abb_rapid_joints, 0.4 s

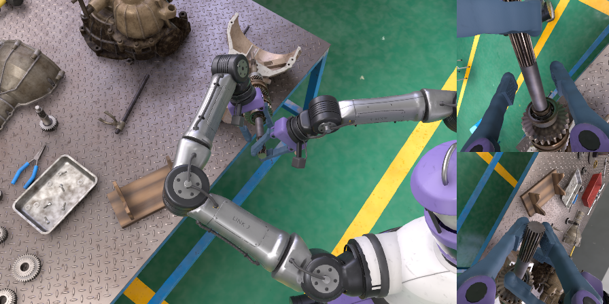R joints 106 -19 -95 68 -68 43 -78, 391 328 1068, 0 69 -72, 31 69 66, 13. L joints 113 54 -109 85 130 -102 30, 459 318 1054, -37 -30 -88, -2 95 -31, 50. Torso joints 213. Camera -148 455 2168, 45 -4 -89, -14 -99 -3
T_ROB_R: MoveAbsJ [105.9,-18.7,-94.7,68.0,-68.4,43.1,-77.9], vmax, fine, tool0;
T_ROB_R: g_MoveTo 13.2;
T_ROB_L: MoveAbsJ [113.0,53.9,-108.6,84.6,129.8,-102.0,29.5], vmax, fine, tool0;
T_ROB_L: g_MoveTo 49.5;
Set_torso [213.0];

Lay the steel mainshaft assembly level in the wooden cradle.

T_ROB_R: MoveAbsJ [107.1,-18.2,-94.4,69.1,-68.6,42.8,-77.0], vmax, fine, tool0;
T_ROB_R: g_MoveTo 0.0;
T_ROB_L: MoveAbsJ [113.0,44.5,-106.9,70.6,126.4,-111.1,4.8], vmax, fine, tool0;
Set_torso [214.3];
